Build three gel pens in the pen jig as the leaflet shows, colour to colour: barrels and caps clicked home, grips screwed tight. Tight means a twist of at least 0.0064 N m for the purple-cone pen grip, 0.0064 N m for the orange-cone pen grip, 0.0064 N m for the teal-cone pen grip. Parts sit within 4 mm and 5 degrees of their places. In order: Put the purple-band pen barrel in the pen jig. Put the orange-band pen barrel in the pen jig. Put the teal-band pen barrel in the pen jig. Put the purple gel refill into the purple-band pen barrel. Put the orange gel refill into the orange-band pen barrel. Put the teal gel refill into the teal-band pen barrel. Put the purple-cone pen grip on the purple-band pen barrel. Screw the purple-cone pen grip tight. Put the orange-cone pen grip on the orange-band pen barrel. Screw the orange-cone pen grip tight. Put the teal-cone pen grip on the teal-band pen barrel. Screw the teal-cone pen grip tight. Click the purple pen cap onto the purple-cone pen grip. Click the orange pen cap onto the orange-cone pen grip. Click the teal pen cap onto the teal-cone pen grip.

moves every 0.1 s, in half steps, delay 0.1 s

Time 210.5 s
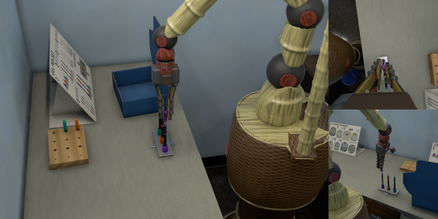C538 R499746562501598481401498489012e573605571

R503510500
R504510499
R503508497
R501506499
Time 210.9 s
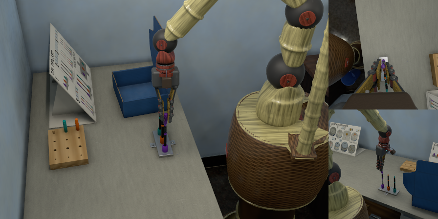C538 R499748562501598481401499489012e571606571

R501508501
R503508503499500501500
R503506503494500500500
R503504506489500500500
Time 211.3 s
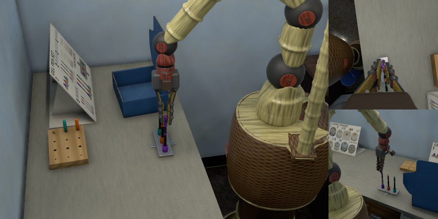C538 R499751561500598481401498489012e570607571

hold
hold
hold
hold
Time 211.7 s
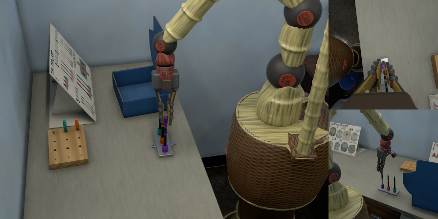C538 R499751562501597476401498489012e569607572

hold
hold
R500498500
hold
R501498501
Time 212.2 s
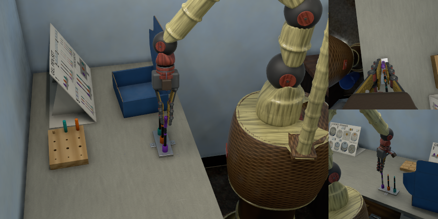C538 R499751562501597476401498489012e569607572

hold
hold
R501502507487500498500
R503510511475500497500
R500516514472500497500
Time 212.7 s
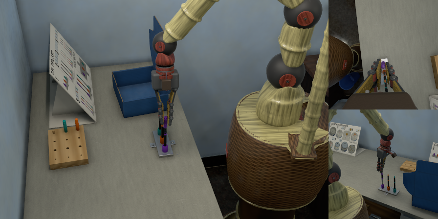C538 R499752562502596471401498489012e566609575

R498520513477500500500
R500520508483500500500
R503518506487500498500
R504512501497500500500
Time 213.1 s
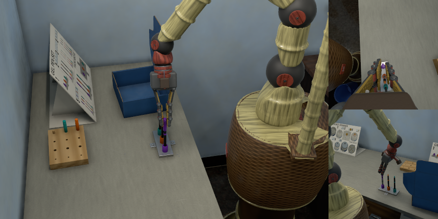C538 R498757564504590456401498489012e559613580

R504506499507500502500
R503500497511500503500
R501496496513500502500
R501496496511500500500
